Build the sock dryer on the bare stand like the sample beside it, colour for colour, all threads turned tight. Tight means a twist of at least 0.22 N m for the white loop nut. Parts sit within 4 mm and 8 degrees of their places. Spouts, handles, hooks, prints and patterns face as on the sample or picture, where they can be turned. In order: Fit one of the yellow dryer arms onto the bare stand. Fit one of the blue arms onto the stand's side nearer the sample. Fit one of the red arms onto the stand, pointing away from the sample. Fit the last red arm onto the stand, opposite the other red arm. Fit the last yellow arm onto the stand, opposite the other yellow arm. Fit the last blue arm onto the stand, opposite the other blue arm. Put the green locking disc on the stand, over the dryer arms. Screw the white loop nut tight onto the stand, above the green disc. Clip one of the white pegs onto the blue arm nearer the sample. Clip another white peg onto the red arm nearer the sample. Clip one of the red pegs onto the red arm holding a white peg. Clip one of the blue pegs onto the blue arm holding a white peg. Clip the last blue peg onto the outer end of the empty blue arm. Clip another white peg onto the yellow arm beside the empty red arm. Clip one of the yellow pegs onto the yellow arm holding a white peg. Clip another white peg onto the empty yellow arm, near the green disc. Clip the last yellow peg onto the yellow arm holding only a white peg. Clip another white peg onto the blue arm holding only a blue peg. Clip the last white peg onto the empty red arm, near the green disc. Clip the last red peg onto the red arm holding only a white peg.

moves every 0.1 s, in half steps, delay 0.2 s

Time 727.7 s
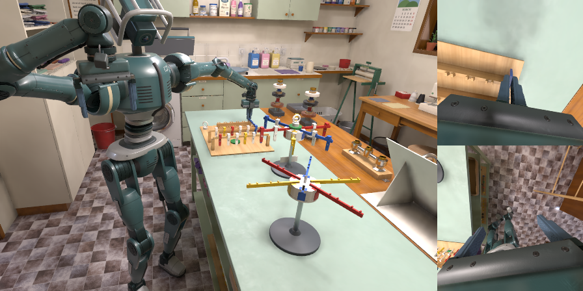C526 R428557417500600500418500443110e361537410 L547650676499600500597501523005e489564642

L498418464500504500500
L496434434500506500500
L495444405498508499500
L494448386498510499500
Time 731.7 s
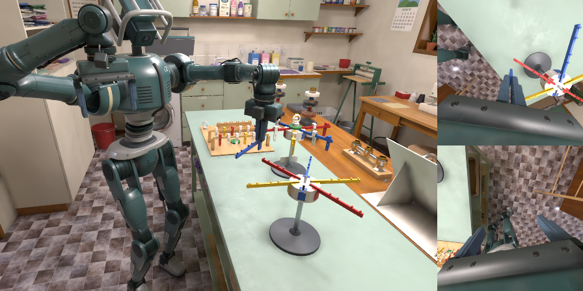C526 R428557417500600500418500443110e361537410 L534592456500600500582500443005e512549526

B507492505
B513486509
B518481512
B523476515
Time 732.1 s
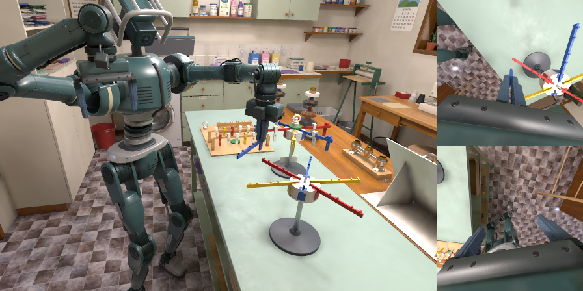C526 R430557414500600500419500442110e363537406 L535592454500600500583500445005e512549524

B527472518
B530468520
B532466522
B534465523
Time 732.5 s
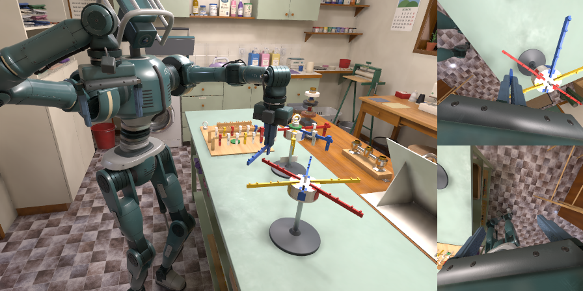C526 R438557399500600500422500437110e372537388 L542592445499600500586500449005e515549513

B536464523
B536463523
B534465523
B531467522
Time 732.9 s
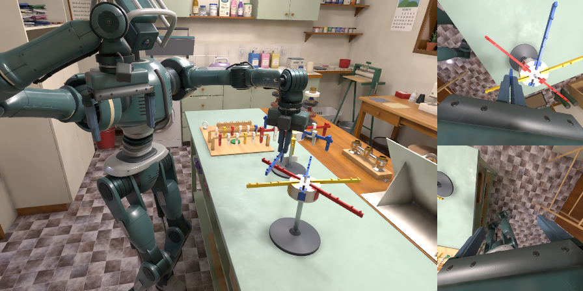C526 R451557380500600500426500432110e386537365 L551592433499600500589500455005e520549500

B529470520
B526473517
B521478514
B517482511
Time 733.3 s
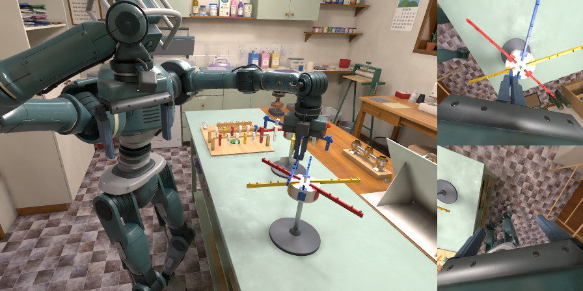C526 R464557364500600500431500428110e399537346 L561592423499600500592501461005e525549489

B512488508
B506493505
hold
hold
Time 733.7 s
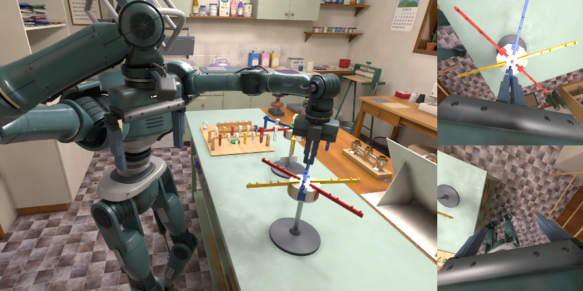C526 R469557359500600500432500426110e405537338 L564592420499600500593501463005e527549484

hold
hold
hold
L497508497
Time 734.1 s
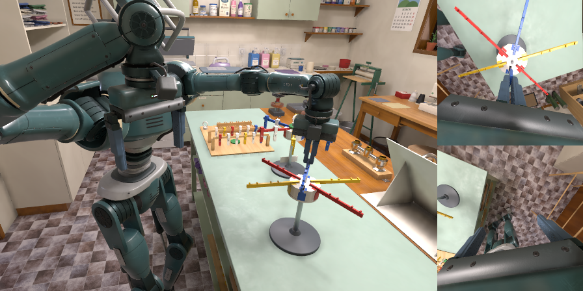C526 R468557359500600500432500426110e405537338 L564592420499600500593500463005e527549484

L493518494500502500500
L492524491
L494522492500502500500
L497512495
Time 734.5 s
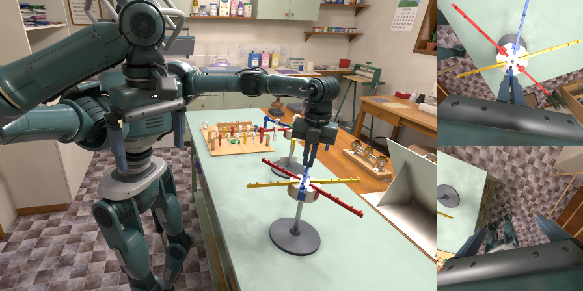C526 R469557359500600500432500426110e405537338 L563595419499600500592501462005e527551484

L499504498
hold
hold
L503514497489500503500
L505526497479500508500
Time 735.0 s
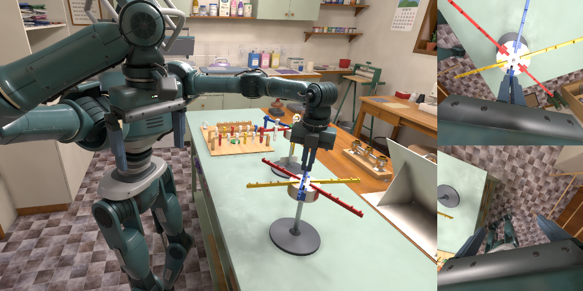C526 R469557359500600500432500426110e405537338 L562597418500600500592500461005e527552483

L506528502481498509500
L504518501486498506500
L501510498493500502500
L502504499
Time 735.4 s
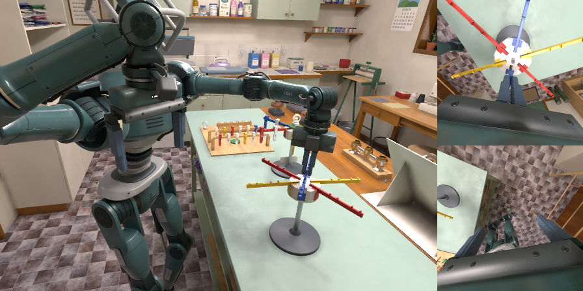C526 R469557359500600500432500426110e405537338 L563602418495599487593500462005e531556490

L498504501
L495504503
L498502501
L504500499
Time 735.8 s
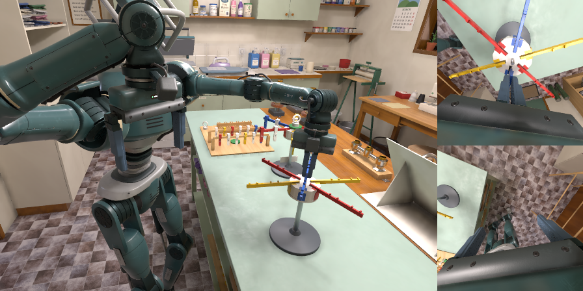C526 R469557359500600500432500426110e405537338 L563602418495599487592500462005e531557491

hold
L500500500
L499502504
L502502507
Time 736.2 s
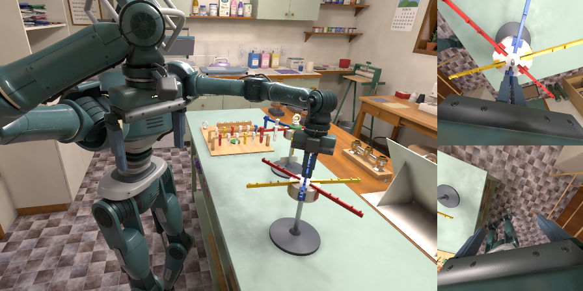C526 R469557359500600500432500426110e405537338 L564602418495599487592500462005e531557490

L501504504504500499500
L500506500511500497500
L497512495516500494500
L498514493516500494500
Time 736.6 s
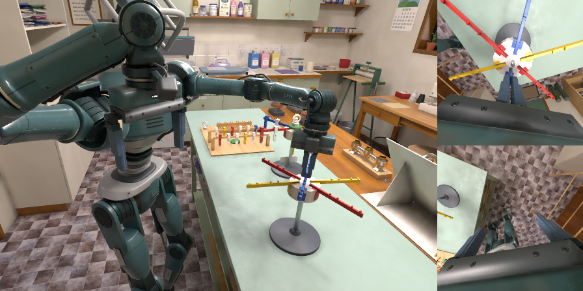C526 R469557359500600500432500426110e405537338 L564603419495599488592500462005e530557489

L497516495511500497500
hold
hold
hold
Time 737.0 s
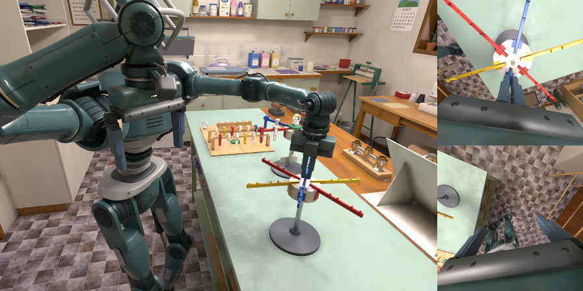C526 R468557359500600500432500426110e405537338 L563603418499600498592500462005e528555484

L500498500491500504500
L500486500483500508500
L502490501483500508500
L501502502488500505500
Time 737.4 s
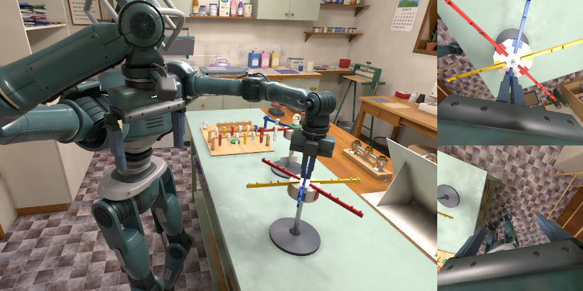C526 R469557359500600500432500426110e405537338 L563602418497600492592500462005e530556487

L502508499493500502500
L504504499498500501500
L498502501
L491502504
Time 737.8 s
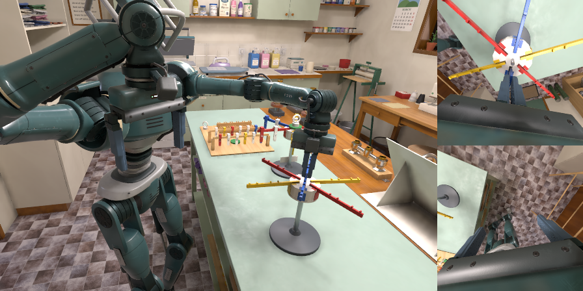C526 R469557359500600500432500426110e405537338 L564602418495599487592500462005e531557490

L498502501
L507502498
L502502499
L496502501
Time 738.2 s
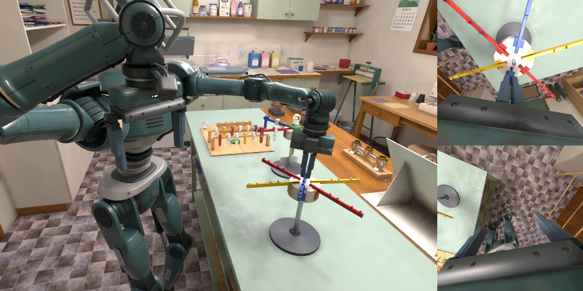C526 R468557359500600500432500426110e405537338 L563603418494599487592500462005e531557490

L498502501
L504502499
hold
L500500500
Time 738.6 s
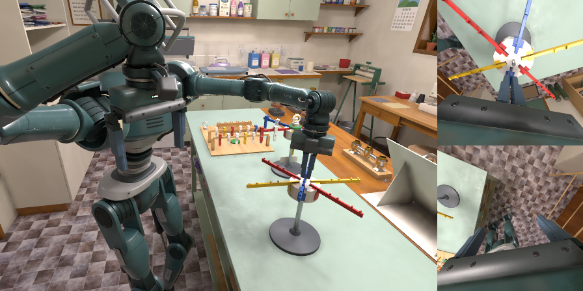C526 R469557359500600500432500426110e405537338 L563603418495599487592500462005e531557491

L501500504
L502502507
L501504504504500499500
L499506498509500496500
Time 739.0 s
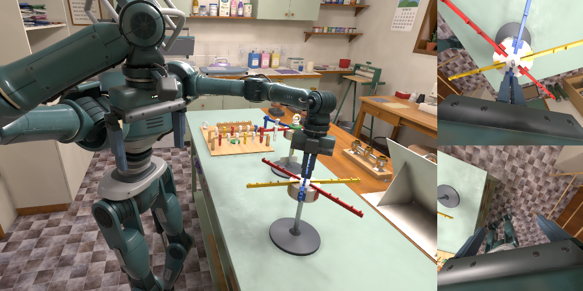C526 R469557359500600500432500426110e405537338 L564603419495599487592500462005e531558491

L498506493514500494500
L496506493516500494500
L499502496512500495500
hold
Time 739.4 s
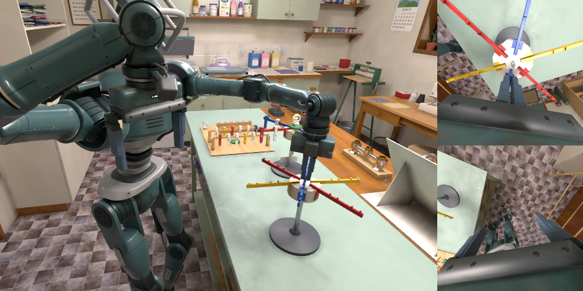C526 R469557359500600500432500426110e405537338 L563605418498600496592500462005e529556486

hold
hold
L499516498502500501500
L499530498502500499500
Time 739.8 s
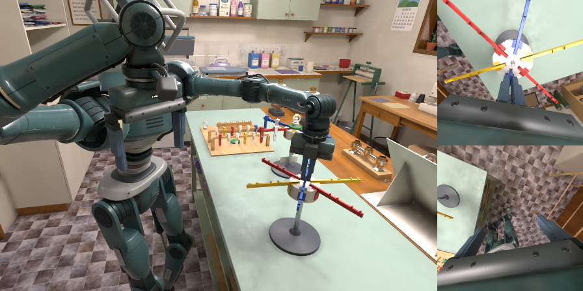C526 R469557359500600500432500426110e405537338 L563605418499600498592500462005e528556484

L497534495502500499500
L499526498
L499518498
L499512496
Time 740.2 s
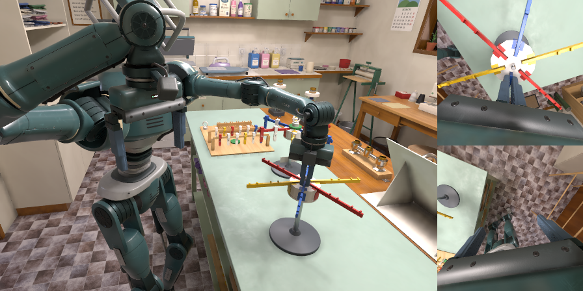C526 R469557359500600500432500426110e405537338 L563610418500600500593500462005e528559483

L499506496
hold
hold
L501500498500500500500
hold
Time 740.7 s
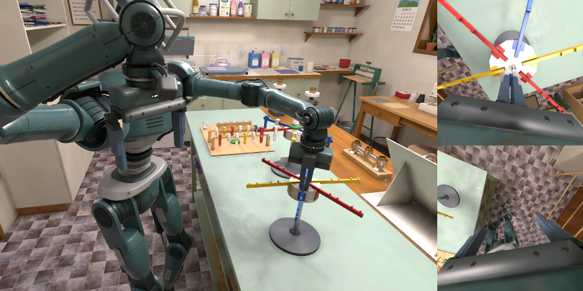C526 R469557359500600500432500426110e405537338 L563612418500600500593500462005e528559483

hold
hold
L500500500500500500500
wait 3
L500500500500500500510
hold
hold
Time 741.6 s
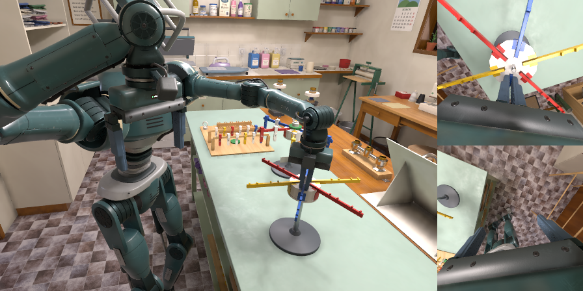C526 R469557359500600500432500426110e405537338 L563612418500600501592501462005e528559483

hold
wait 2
L499480498498500499500
L498458499
L497444510
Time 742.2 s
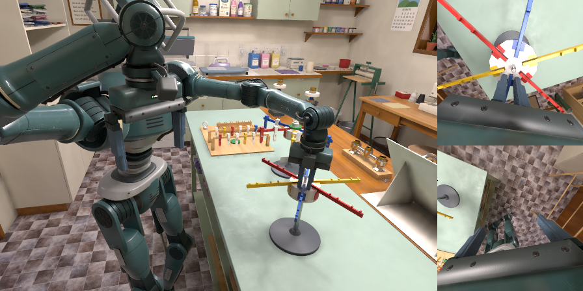C526 R469557359500600500432500426110e405537338 L563612418500600501592501462015e528559483

L494446527500498500494
L488464561500496500500
L483484595499494502500
L480498619499492502500
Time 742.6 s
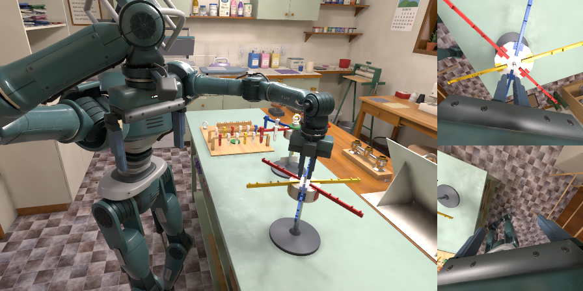C526 R468557359500600500432500426110e405537338 L562601421500600500593500463008e531554491

L476502631500490500500
L473504636502488501500
L471506635501488502500
L471506635501488502500
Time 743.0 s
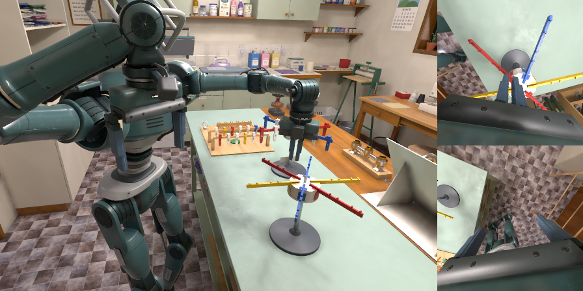C526 R469557359500600500432500426110e405537338 L558600446501600499595499469008e535555521

L473504634501486502500
L473504636501486502500
L473504636499486502500
L471504635500486500500
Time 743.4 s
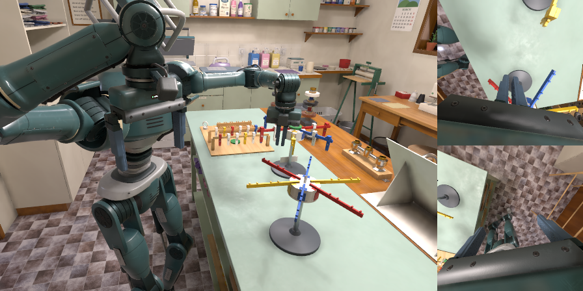C526 R469557359500600500432500426110e405537338 L552600474501600499597499478008e529557548

L471504635502486501500
L471504635501486502500
L472504638501484502500
L471504635502484501500
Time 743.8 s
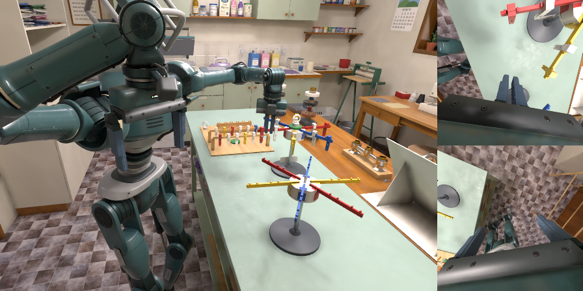C526 R469557359500600500432500426110e405537338 L546601503501600499599499488008e513559572

L471504635500486500500
L471504633500486500500
L471504633502486501500
L470506629502486501500e396506534
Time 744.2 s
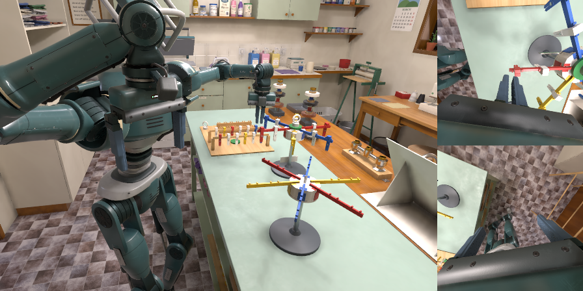C526 R469557359500600500432500426110e405537338 L540602531501600499600499499008e489560589

L472514623502488501500e403508526
L474538617500488500500e409506517
L476560612500488500500e420500510
L475574607502490501500e434500506
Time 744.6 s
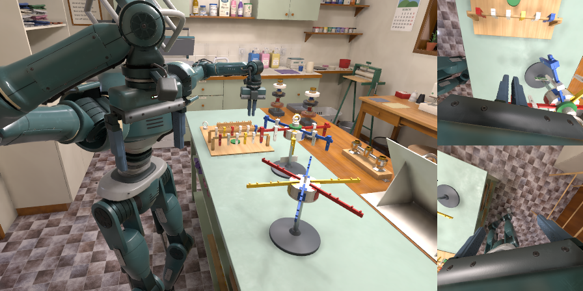C526 R469557359500600500432500426110e405537338 L534604558501600500600499508008e467561594

L475578607502490501500e445498503
L475580607500490500500e456500502
L475580607500492500500e469504499
Re498496501 L478576604502492501500e482506499
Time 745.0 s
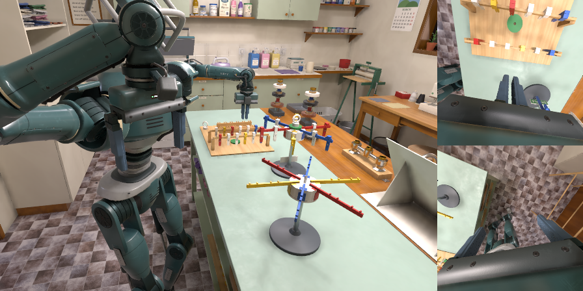C526 R469557359500600500432500426110e405537338 L528622584500600500599500517008e455560595

L478572598502492501500e494508498
L484556577
L487538550501498498500
L495518524501498498500
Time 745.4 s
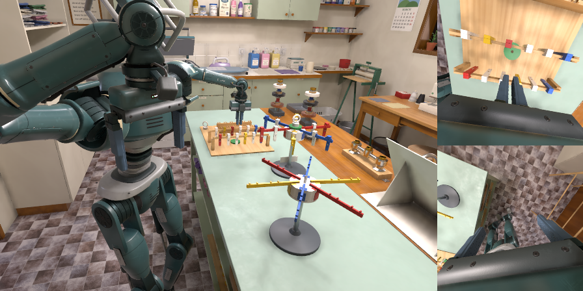C526 R469557359500600500432500426110e404536338 L524636602499600500598501521008e453562595

L498504508
hold
hold
L500506492
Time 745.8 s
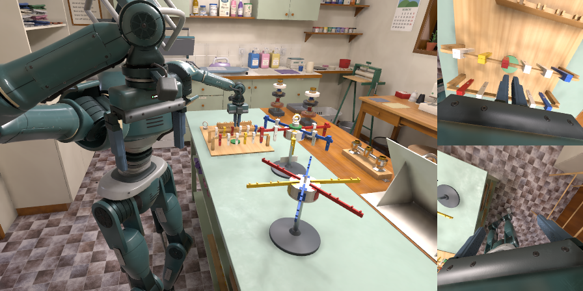C526 R469557359500600500432500426110e404536338 L523639607500600500597500522008e453562595

L500512485502500501500
L500526487
L501540496
L502560501e521514500
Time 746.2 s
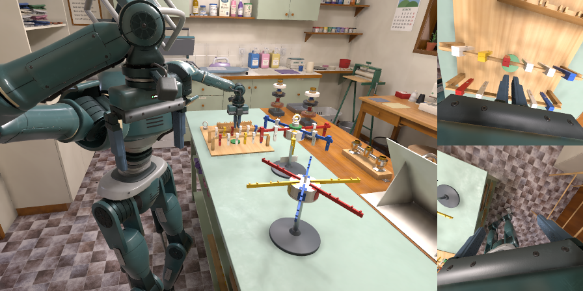C526 R468557359500600500432500426110e404536338 L523642605500600501598500522008e453562595

L502572501e523518500
L500572500
L500562500
L500542500
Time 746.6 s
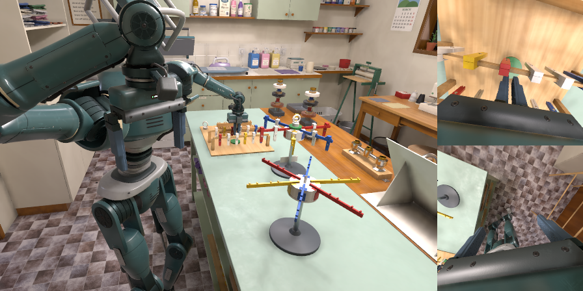C526 R468557359500600500432500426110e405537338 L523656605500600500598500522008e459565595

L499528502
L500512500
hold
hold
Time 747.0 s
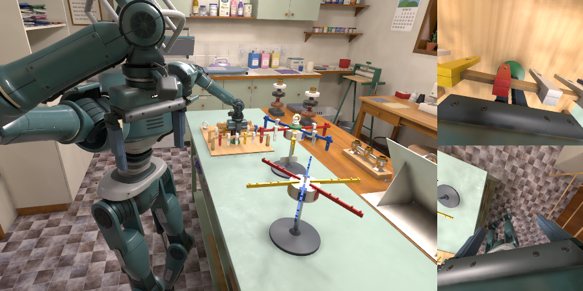C526 R468557359500600500432500426110e405537338 L523662605500600501598500522008e462565595

hold
L506504493
L513504485
L516504482
L515504484
L509504490
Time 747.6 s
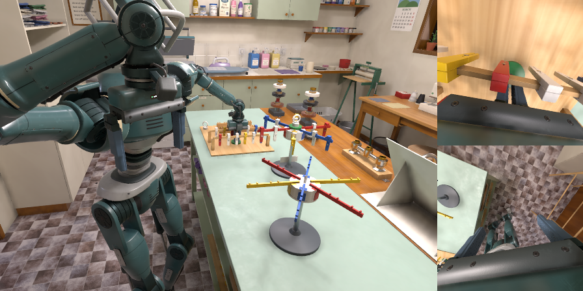C526 R468557359500600500432500426110e405537338 L525662603500600500598500522008e464565595

hold
hold
L500494500
L499484502
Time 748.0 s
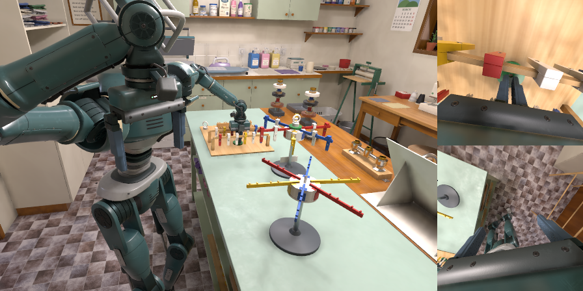C526 R468557359500600500432500426110e405537338 L527662601500600500597500522008e466565594

L497484510
L495492515500500500540e492504500
L496500513500500500540e492506500
L500502506500500500540
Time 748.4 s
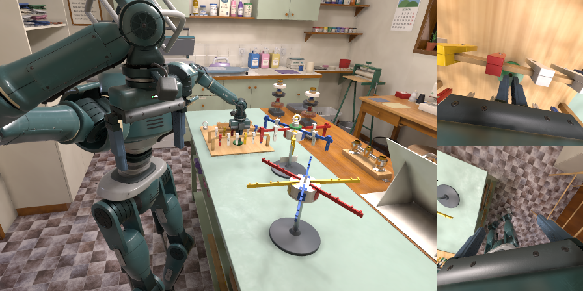C526 R468557359500600500432500426110e405536338 L526660603500600501598500522013e464565595

L500500500500500500540
L501498498500500500537
hold
hold
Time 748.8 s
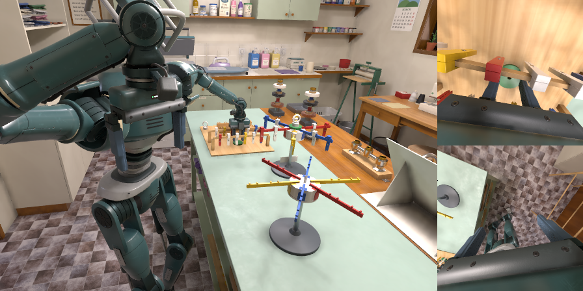C526 R469557359500600500432500426110e405537338 L526660604500600500597500522049e463566595

hold
hold
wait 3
L500514500
L500528500500500500477
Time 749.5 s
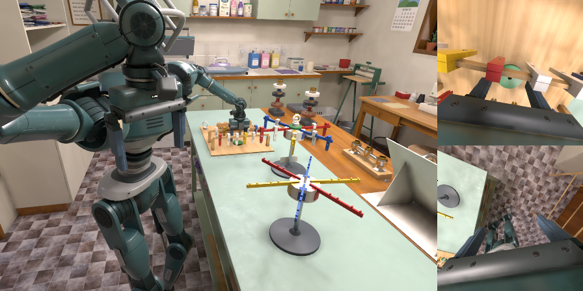C526 R469557359500600500432500426110e405536338 L526660604500600500597500522068e463566595

L500522500
hold
hold
L500500500
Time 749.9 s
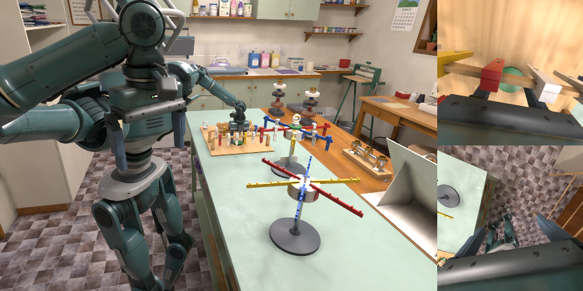C526 R469557359500600500432500426110e405536338 L526664604500600500598500522057e466566594

hold
hold
L500478500498500499500
L500450500
L500416500e458494502
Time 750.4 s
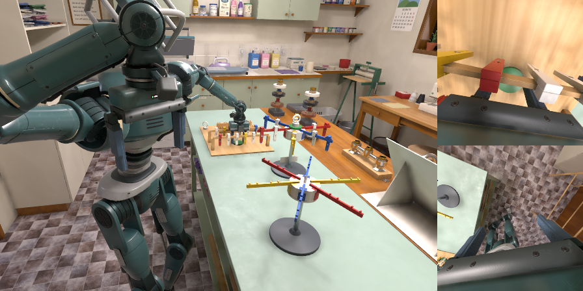C526 R469557359500600500432500426110e405537338 L526662604500600500598500522057e465566594

L501390498e448490501
L501382490e458486500
L502390478502502501500e471486500
L513402448500504500500e485488500
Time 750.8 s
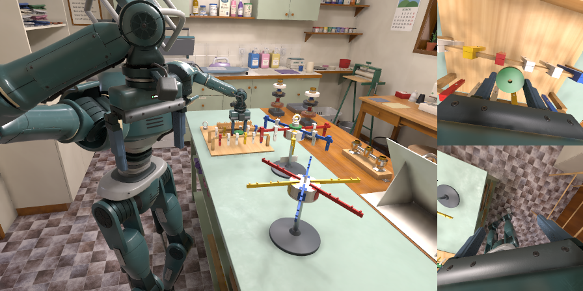C526 R468557359500600500432500426110e405537338 L526641603501600500597500522057e455563595

L519412420499506502500e504492501
L523414400499508502500e520494502
L525416395499510502500e530496503
L525416393498512499500e541500502
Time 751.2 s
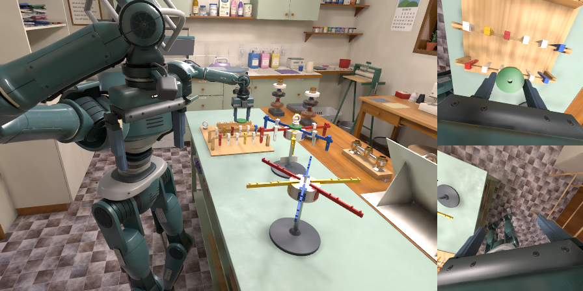C526 R469557359500600500432500426110e404536338 L530619586500600501598499518057e455561595

L525420395498512499500e552500501
L523434394499512502500e565498498
L526452391499512502500e579496494
L529474381500514500500e587496486
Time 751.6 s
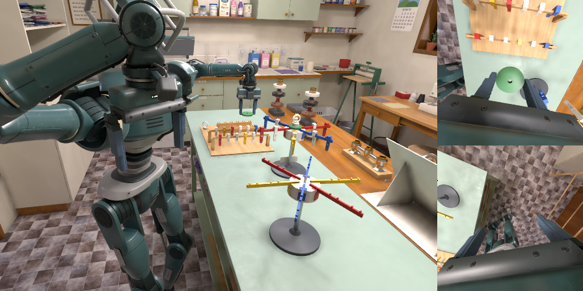C526 R468557359500600500432500426110e404536338 L534605566501600501599499510057e466561595

L530492369498516499500
L530500363498516499500
L532502363498518499500
L531500365500518500500
